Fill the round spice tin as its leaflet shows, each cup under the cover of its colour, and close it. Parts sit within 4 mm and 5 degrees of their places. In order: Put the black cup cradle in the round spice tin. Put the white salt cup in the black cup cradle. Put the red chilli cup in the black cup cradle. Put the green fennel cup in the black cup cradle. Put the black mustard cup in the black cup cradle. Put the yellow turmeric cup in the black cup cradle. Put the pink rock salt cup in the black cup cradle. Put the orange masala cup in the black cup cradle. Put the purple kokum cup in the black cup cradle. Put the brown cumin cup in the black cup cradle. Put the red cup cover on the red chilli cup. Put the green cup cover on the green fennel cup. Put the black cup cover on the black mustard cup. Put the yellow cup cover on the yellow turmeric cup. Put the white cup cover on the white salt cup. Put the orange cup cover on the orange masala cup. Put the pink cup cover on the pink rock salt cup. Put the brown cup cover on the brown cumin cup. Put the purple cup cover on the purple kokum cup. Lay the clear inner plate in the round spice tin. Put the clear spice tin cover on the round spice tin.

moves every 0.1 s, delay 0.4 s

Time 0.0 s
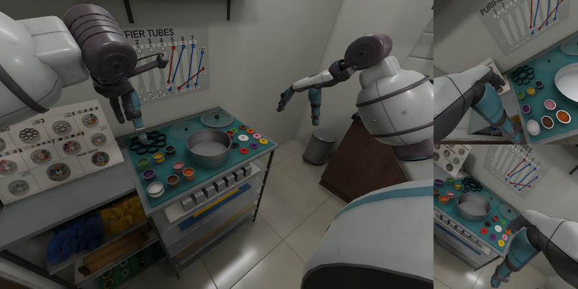C538 R576577391500600499437500578119t521486652i530630654m506630655e640597303 L437567356500600500563500422119t521514652i530370654m506370654e371523254

hold
B500499500
B500497500
B499493500
B499489500
B498485500
B498482500
B498479500
B498476500
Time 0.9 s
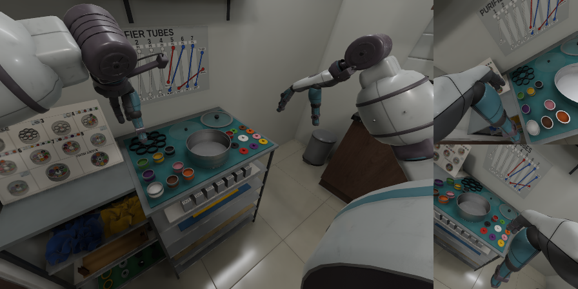C538 R576577391500600500437500578119t521486652i530630654m506630655e640597304 L437567356500600500563500422119t521514652i530370654m506370654e372523255

B497473500
B497471500
B497468500
B496466500
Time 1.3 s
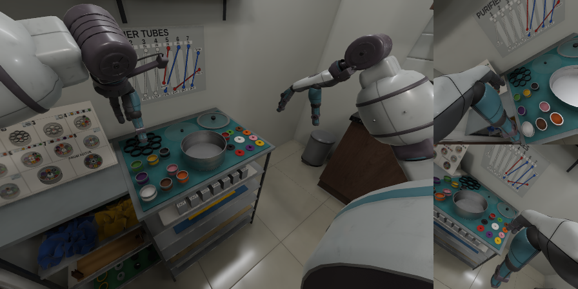C538 R576577391500600500437500578119t521486652i530630654m506630655e640597303 L437567356500600500563500422119t521514652i530370654m506370654e371523254

B496464500
B496462500
B496460500
B496459500
